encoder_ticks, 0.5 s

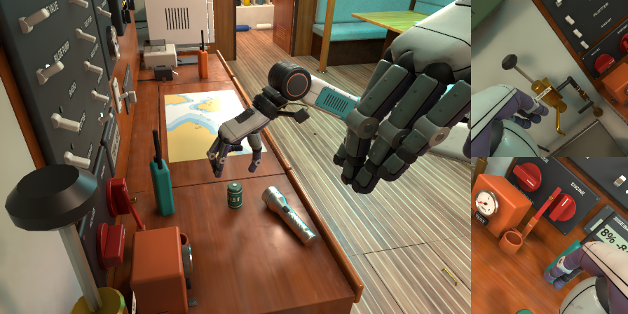R joints 50 70 -15 90 77 -74 -2, 579 -479 106, 12 5 -99, 98 14 13, 66, tips 15 7 122, 24 87 123, 7 87 123, -9 31 78, -18 32 71. L joints 140 9 -84 75 93 -98 67, 515 -74 381, 0 0 -100, -100 0 0, 93, tips 15 10 122, 21 -103 119, 4 -105 123, -13 -106 119, -28 -102 98. Torso joints 278. Camera 698 120 520, -17 -83 -53, -98 20 -1
2621,2842,1881,3068,2921,1208,2026,66,15,7,122,24,87,123,7,87,123,-9,31,78,-18,32,71,3643,2147,1093,2904,3108,934,2810,93,15,10,122,21,-103,119,4,-105,123,-13,-106,119,-28,-102,98,278

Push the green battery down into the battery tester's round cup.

2598,2850,1881,3069,2928,1230,2023,65,15,8,122,24,87,123,6,87,123,-9,31,77,-18,33,71,3643,2147,1093,2903,3107,935,2810,93,15,10,122,21,-103,119,4,-105,123,-13,-106,119,-28,-102,98,278
